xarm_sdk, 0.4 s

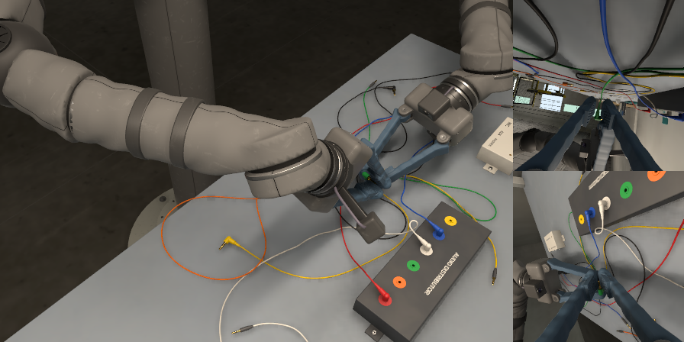R 571 160 63, -18 71 -68, 20 -66 -73, 2. L 542 174 45, 23 -88 -42, 97 26 0, 10. Camera 923 -159 594, -62 23 -75, 36 93 0
right.set_servo_cartesian([571.2, 159.9, 63.0, -133.2, -1.1, 15.5])
right.set_gripper_position(12)
left.set_servo_cartesian([542.0, 174.2, 45.1, -180.0, 65.1, 105.0])
left.set_gripper_position(66)

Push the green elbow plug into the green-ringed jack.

right.set_servo_cartesian([570.7, 160.4, 63.2, -133.1, -1.1, 15.5])
right.set_gripper_position(0)
left.set_servo_cartesian([538.1, 188.5, 44.4, -180.0, 65.1, 105.0])
left.set_gripper_position(69)
